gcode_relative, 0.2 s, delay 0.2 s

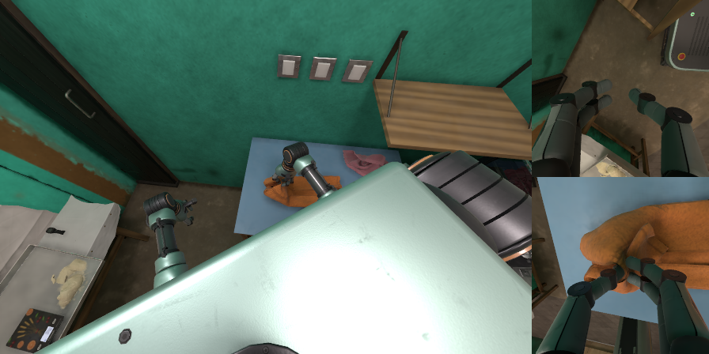R 411 -265 107, 8 15 -99, -46 -87 -17, 0, tips 0 -2 146, 12 15 147, -12 15 147. L 477 162 70, 14 -9 -99, -99 1 -14, 21, tips 0 20 145, 12 -19 147, -12 -19 147. Base. Head -28 62. Camera 110 -30 868, 41 -22 -88, -47 -88 0

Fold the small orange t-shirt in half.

T1 G91 G1 X4.3 Y5.8 Z-4.7 A-1.0 B0.6 C-0.5 S0.0
T2 G91 G1 X0.0 Y0.0 Z0.0 A0.0 B0.0 C0.0 S21.3
